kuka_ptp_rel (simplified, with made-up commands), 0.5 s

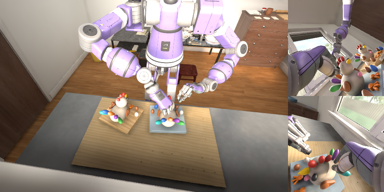R joints 103 32 -115 109 44 -29 62, 432 38 136, -7 19 -98, 69 71 9, 0, tips 15 36 124, 16 58 126, 6 44 74, -10 40 66. L joints -2 54 -30 115 14 29 5, 347 105 145, 67 -57 -47, -18 50 -85, 1, tips 15 -36 125, 16 -60 125, 7 -44 66, -10 -42 58. Torso joints 497. Base. Camera 911 -11 728, -69 -10 -72, -14 99 0

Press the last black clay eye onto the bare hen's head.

R: GRIP(0.1)
L: PTP_REL {A1 0.73, A2 -2.15, A3 -1.52, A4 -0.66, A5 -1.52, A6 1.70, A7 -1.18}
L: GRIP(0.0)
